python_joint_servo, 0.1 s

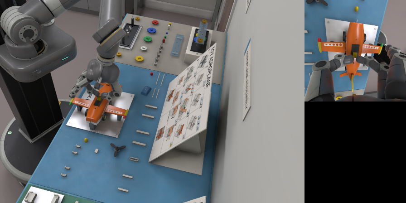R joints -82 69 -98 127 28 99 74, 422 56 101, -11 -14 -98, -85 -51 17, 5, tips 0 -16 158, 30 95 176, 0 12 160, -30 95 176. Torso joints 654. Base. Camera 1006 -385 887, -40 53 -75, 75 66 7
arm.servo_j([-1.423, 1.200, -1.711, 2.212, 0.482, 1.727, 1.297])
arm.gripper.move(0.005)
arm.move_thumb(0.000, -0.016, 0.158)
arm.move_index(0.030, 0.095, 0.176)
arm.move_middle(0.000, 0.012, 0.160)
arm.move_ring(-0.030, 0.095, 0.176)
torso.move(0.654)
base.move(0.000, 0.000, 0.000)

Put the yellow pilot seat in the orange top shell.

arm.servo_j([-1.415, 1.200, -1.707, 2.207, 0.485, 1.726, 1.296])
arm.gripper.move(0.000)
arm.move_thumb(0.000, -0.012, 0.155)
arm.move_middle(0.000, 0.005, 0.156)
